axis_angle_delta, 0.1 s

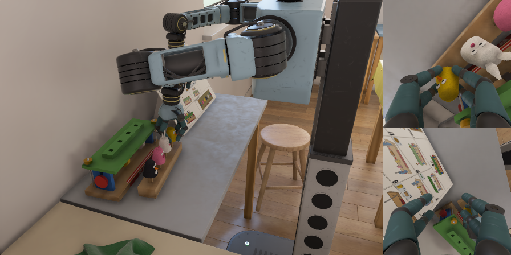R 437 -125 214, 0 1 -100, -87 49 1, 52, tips 19 -34 131, 19 34 131, -19 34 131, -19 -35 131. L 406 27 75, 7 1 -100, 66 75 5, 15, tips 20 15 129, 19 -16 130, -19 -18 130, -19 19 131. Base. Camera -39 902 631, 34 -81 -47, -93 -37 -3

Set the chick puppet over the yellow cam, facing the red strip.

right position: 0.0 0.0 0.0; gripper: 5.2; thumb: 0.0 -0.1 0.0; index: 0.0 0.0 0.0; middle: 0.0 0.0 0.0; ring: 0.0 0.0 0.0
left position: 0.0 0.0 0.0; gripper: 0.0; thumb: -0.1 -3.0 -1.9; index: 0.0 4.6 -3.9; middle: 0.0 4.8 -3.9; ring: 0.0 -4.9 -4.1
